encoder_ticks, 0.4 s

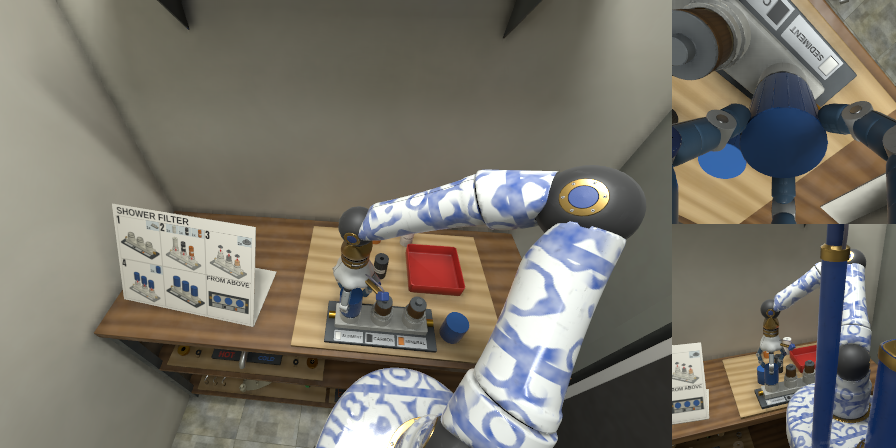R joints 34 45 72 125 -56 54 -30, 394 148 162, 0 1 -100, -22 97 1, 52, tips 0 -33 147, 29 17 146, -31 17 147. Torso joints 556. Base. Head 5 47. Camera 20 157 820, 68 5 -73, 8 -100 0
2432,2561,2868,3472,1413,2660,1702,52,0,-33,147,29,17,146,-31,17,147,556,0,0,2048,2099,2584

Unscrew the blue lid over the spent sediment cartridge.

2466,2667,2953,3472,1323,2761,1166,37,0,-22,143,17,8,142,-16,9,142,557,0,0,2048,2099,2584
